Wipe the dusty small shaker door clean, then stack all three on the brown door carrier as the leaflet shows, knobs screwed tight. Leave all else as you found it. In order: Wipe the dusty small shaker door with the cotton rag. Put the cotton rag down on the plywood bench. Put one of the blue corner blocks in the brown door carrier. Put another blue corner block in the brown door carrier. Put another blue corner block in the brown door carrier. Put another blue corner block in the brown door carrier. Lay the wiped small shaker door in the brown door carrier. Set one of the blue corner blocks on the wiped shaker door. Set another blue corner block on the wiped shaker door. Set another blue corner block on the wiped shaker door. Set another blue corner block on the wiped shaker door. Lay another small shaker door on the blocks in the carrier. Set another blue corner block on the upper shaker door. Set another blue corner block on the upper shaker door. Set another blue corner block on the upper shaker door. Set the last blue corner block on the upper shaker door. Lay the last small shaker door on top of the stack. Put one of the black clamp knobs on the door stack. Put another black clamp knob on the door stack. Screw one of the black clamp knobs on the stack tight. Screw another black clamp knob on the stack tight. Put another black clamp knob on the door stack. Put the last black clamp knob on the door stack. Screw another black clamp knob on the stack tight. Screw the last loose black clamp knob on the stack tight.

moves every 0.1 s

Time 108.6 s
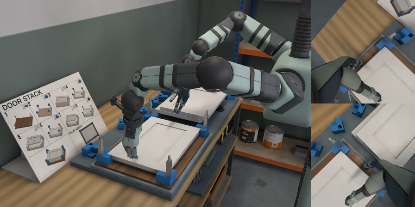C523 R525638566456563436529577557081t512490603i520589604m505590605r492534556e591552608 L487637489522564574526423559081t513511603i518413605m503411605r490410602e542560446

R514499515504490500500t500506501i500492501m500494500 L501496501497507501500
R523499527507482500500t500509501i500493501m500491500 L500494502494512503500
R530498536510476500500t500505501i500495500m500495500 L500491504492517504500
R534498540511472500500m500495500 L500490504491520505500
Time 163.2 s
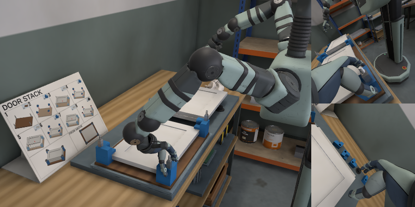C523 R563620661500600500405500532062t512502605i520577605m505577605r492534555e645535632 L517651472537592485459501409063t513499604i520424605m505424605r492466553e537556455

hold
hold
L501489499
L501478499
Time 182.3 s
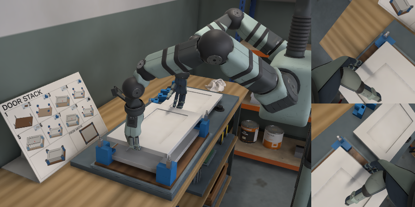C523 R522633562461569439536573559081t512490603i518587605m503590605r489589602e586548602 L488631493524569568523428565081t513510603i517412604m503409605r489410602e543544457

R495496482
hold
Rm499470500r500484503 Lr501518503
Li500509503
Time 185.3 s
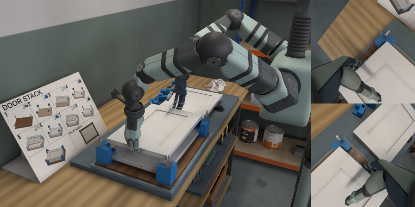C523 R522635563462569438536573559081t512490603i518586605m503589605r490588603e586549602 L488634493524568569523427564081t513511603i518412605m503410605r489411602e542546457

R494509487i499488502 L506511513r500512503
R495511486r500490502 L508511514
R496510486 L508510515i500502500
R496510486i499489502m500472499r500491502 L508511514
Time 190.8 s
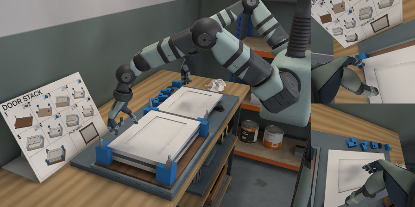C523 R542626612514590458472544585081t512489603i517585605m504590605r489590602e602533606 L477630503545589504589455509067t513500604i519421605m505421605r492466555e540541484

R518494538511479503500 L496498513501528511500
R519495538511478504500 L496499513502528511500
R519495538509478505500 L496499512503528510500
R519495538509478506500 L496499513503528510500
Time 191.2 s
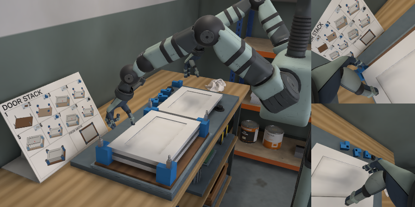C523 R549624630517596476443529577081t512489603i517585605m504590605r489590602e611528610 L474630508529595491590470469067t513500604i519421605m505421605r492466555e542539484

R519495539509478506500e529499521 L496499513505528510500
R520495539508478507500 L496499512506528509500
R520495538507478507500 L496499511507528508500
R520496537507479508500 L496499511507528508500
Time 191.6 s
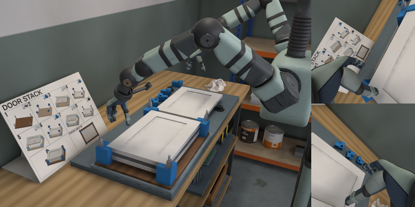C523 R556622647512599492418514556081t512489603i517585605m504590605r489590602e626528620 L471630513511599490572485432067t513500604i519421605m505421605r492466555e541541480

R519496537507479508500 L495500510508528507500
R518496534505481508500 L495499510509527505500
R514496527504485506500 L496499508508521504500
R510498518503490504500 L497500504505514503500
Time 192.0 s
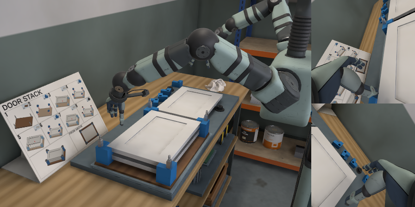C523 R562621661502600500406501534081t512489603i517585605m504590605r489590602e640533629 L468630518500600499544499410067t513500604i519421605m505421605r492466555e537547474

R506499508501495502500 L499500501503507501500
hold
L501500499500500500500
hold
hold
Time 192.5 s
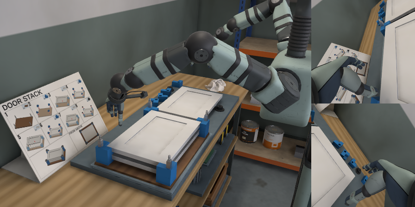C523 R562621662500600500405500532081t512489603i517585605m504590605r489590602e642534631 L468630518500600500541500409067t513500604i519421605m505421605r492466555e536549474

hold
R499499498 L502499500
hold
L501499500
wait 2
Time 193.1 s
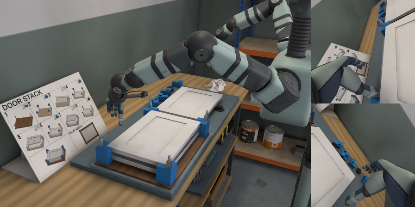C523 R562621662500600500405500532081t512489603i517585605m504590605r489590602e641534631 L468630518500600500541500409067t513500604i519421605m505421605r492466555e536549474

hold
B500498495
B501493484
B503486470
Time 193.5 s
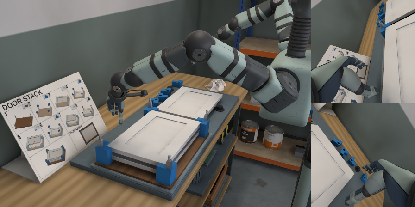C523 R566620665501600500406500535081t512489603i517585605m504590605r489590602e644534632 L468630524500600500538500408067t513500604i519421605m505421605r492466555e535549477

B504479456
B504473444
B504469434
B504467429
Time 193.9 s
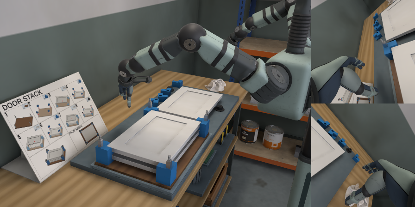C523 R597621688501600500414501551081t512489603i517585605m504590605r489590602e665534640 L475630567500600500521500402067t513500604i519421605m505421605r492466555e533549505

B504466428
B504466428
B504468432
B504472439
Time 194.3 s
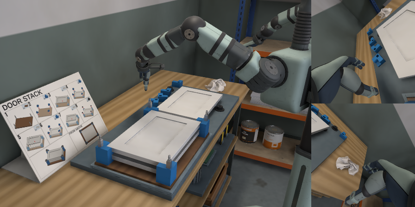C523 R638621706500600500426500568081t512489603i517585605m504590605r489590602e695534645 L494630613500600500500500400067t513500604i519421605m505421605r492466555e537549541

B504476449
B503482461
B502488475
B501496490
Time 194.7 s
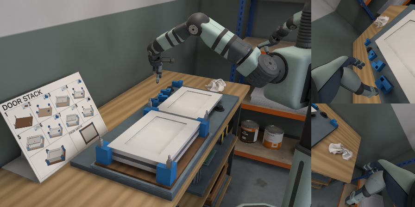C523 R658621712500600499433500575081t512489603i517585605m504590605r489590602e712534645 L506630634500600499490499400067t513500604i519421605m505421605r492466555e542549561

hold
hold
hold
hold
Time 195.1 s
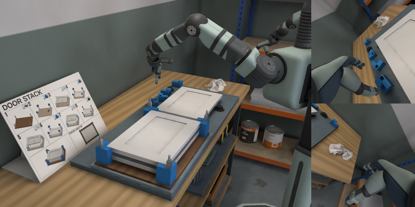C523 R658620711500600500433500575081t512489603i517585605m504590605r489590602e712534645 L505630633500600500490500400067t513500604i519421605m505421605r492466555e542549562

hold
hold
hold
hold
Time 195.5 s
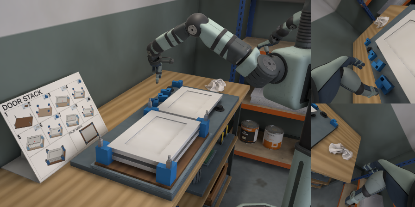C523 R658621712500600500433500575081t512489603i517585605m504590605r489590602e712534645 L505630634500600500490500400067t513500604i519421605m505421605r492466555e542549562

L500511500
L499524501
L498535502
L498539502
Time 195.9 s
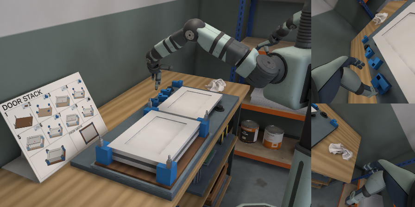C523 R658621712500600500433500575081t512489603i517585605m504590605r489590602e712534645 L505641635500600499490499400067t513500604i519421605m505421605r492466555e540555564

L499534501
L500523500
L500511499501500500500
L501503499
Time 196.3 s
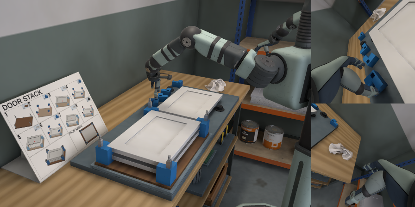C523 R658621712500600500433500575081t512489603i517585605m504590605r489590602e712534645 L504650635500600500490500400067t513500604i519421605m505421605r492466555e538562567

hold
hold
hold
L500509499
L500518498
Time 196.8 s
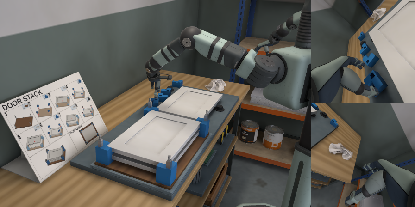C523 R658621712500600500433500575081t512489603i517585605m504590605r489590602e712534645 L504652635500600500490500400067t513500604i519421605m505421605r492466555e538564567

L499521498500501500500
L500520499
L500518499
L501514499
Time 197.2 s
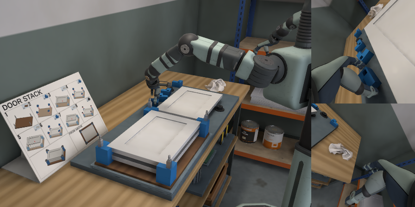C523 R658621712500600500433500575081t512489603i517585605m504590605r489590602e712534645 L504661635500600500489500401067t513500604i519421605m505421605r492466555e537571569

L501507499
hold
hold
Lt500498500i500502500m500502500
Lt500494500i500506500m500505500
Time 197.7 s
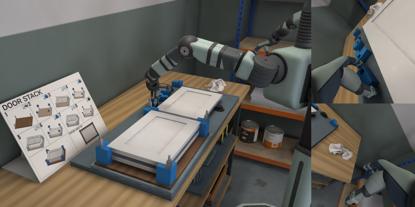C523 R658621712500600500433500575081t512489603i517585605m504590605r489590602e712534645 L504663635500600500489500401066t513500604i519422605m505422605r492466555e536572569

Lm500505500
Lt500495500i501506500m500505500
Lt500495500i501505500m500505500
Lt500495500i500505500m500505500
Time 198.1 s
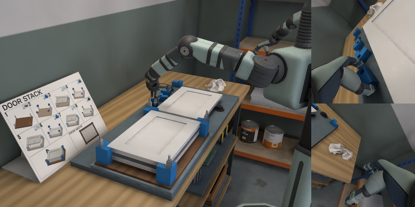C523 R658621712500600500433500575081t512489603i517585605m504590605r489590602e712534645 L504663635500600500489500401053t513494604i520429605m505428605r492466555e536572569

Lt500495500i500505500m500505500
Lt500501500i500501500m500505500
Lt500495500i500502500m500502500
Lt501485499i499506500m500505499r500499498
Lt501476497i499510499m500508498r500500497
